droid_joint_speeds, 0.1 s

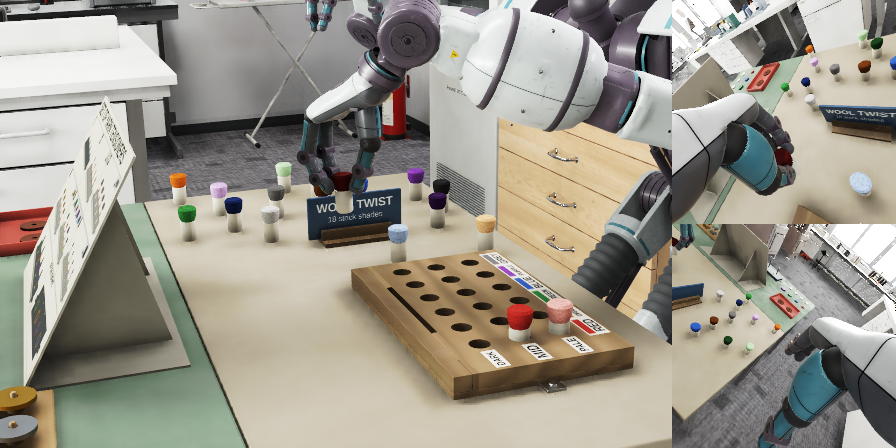R joints 110 84 -24 135 -84 103 -131, 470 -364 1157, 0 0 -100, 100 0 0, 119, tips 21 -14 152, 30 130 154, 6 130 155. L joints 119 43 -65 84 97 -75 -23, 854 173 997, 0 -1 -100, -48 88 -1, 17, tips 21 -39 153, 34 -76 155, 8 -76 155. Torso joints 289. Base. Camera 1621 1328 1366, -52 -80 -30, -83 55 -4

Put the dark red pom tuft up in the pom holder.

[0.02, -0.01, 0.01, -0.01, 0.01, 0.02, 0.00, 0.00, 0.000, 0.000, 0.000, 0.000, 0.000, 0.000, 0.000, 0.000, 0.000, -0.02, 0.18, 0.11, -0.26, 0.14, -0.16, -0.42, 0.98, 0.000, 0.000, 0.000, 0.000, 0.000, 0.000, 0.000, 0.000, 0.000, -0.006, 0.000, 0.000, 0.00]
